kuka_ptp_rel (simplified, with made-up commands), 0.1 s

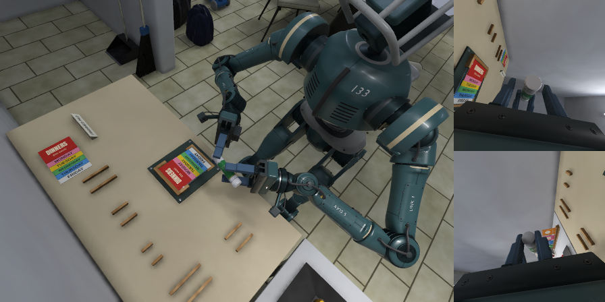R joints 32 39 -45 125 10 -31 -50, 504 -40 203, 77 64 -2, -1 -2 -100, 23. L joints 44 41 -61 122 -7 -30 -26, 508 16 203, 75 -66 0, 0 0 100, 55. Torso joints 337. Base. Camera 757 221 797, -41 -37 -84, -80 58 13

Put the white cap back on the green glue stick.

R: GRIP(1.2)
